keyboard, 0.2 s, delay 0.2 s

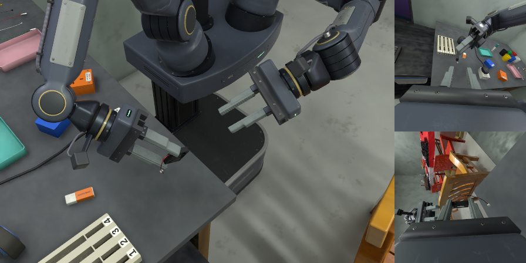R -55 594 394, 85 50 -17, -52 86 -3, 39. L 65 552 452, -85 43 -31, -45 -30 84, 30. Camera 764, 0 80 61, 100 0 0

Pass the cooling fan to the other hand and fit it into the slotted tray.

R> a2 f8 s20 k6 q2 j5 x10
